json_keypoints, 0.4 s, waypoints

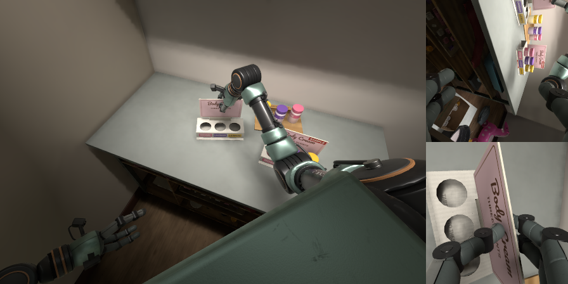R 629 -329 924, 51 7 -86, 74 -54 40, 0, tips 0 0 141, 12 14 147, -12 14 147. L 314 107 919, 18 -87 -47, 4 -47 88, 100, tips 0 59 145, 12 -58 147, -12 -58 147. Base. Camera 118 -33 1464, 52 -26 -81, -45 -89 0
{"right": {"points": [567.9, -337.2, 1026.5, 621.7, -323.9, 919.6, 636.6, -334.7, 927.6], "thumb": [0.0, 0.4, 141.2], "index": [11.5, 14.0, 147.4], "middle": [-11.5, 14.2, 146.9]}, "left": {"points": [292.5, 210.8, 974.9, 316.6, 79.0, 971.7, 312.2, 135.0, 866.1], "thumb": [0.0, 58.8, 145.4], "index": [11.5, -57.7, 146.9], "middle": [-11.5, -58.1, 146.7]}, "base": [0.0, 0.0, 0.000]}

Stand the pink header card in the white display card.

{"right": {"points": [569.0, -337.7, 1012.1, 622.3, -324.0, 904.9, 637.4, -335.1, 913.0], "thumb": [0.0, 6.3, 137.9], "index": [11.5, 8.5, 145.4], "middle": [-11.5, 8.9, 145.0]}, "left": {"points": [292.5, 210.8, 974.8, 316.6, 79.0, 971.7, 312.2, 135.0, 866.0], "thumb": [0.0, 59.2, 145.9], "index": [11.5, -57.6, 146.6], "middle": [-11.5, -58.4, 147.0]}}
